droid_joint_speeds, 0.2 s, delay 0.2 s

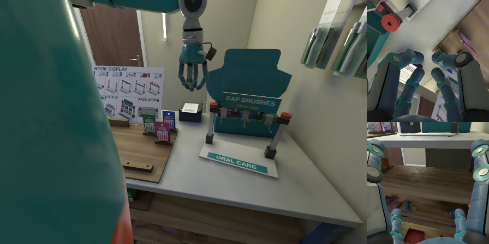R joints -9 -10 9 59 97 -75 3, 301 -62 815, 48 88 5, 62 -29 -73, 126, tips 0 -73 123, 72 0 123, 0 72 123, -72 0 123. L joints 46 89 -50 112 88 -80 75, 401 445 1097, 7 2 -100, -76 -64 -7, 19, tips 0 17 123, 16 0 123, 0 -16 123, -16 0 123. Torso joints 605. Base. Head 57 30. Camera 124 76 1224, 47 73 -50, 84 -54 0

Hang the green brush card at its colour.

[0.00, 0.00, 0.00, 0.00, 0.00, 0.00, 0.00, 0.00, 0.000, 0.000, 0.000, 0.000, 0.000, 0.000, 0.000, 0.000, 0.000, 0.000, 0.000, 0.000, -0.57, 0.53, -0.17, -0.01, 0.19, 0.74, -1.26, 0.84, 0.000, 0.000, 0.000, 0.000, 0.000, 0.000, 0.000, 0.000, 0.000, 0.000, 0.000, 0.000, 0.000, 0.000, 0.000, 0.00, 0.00, 0.00]
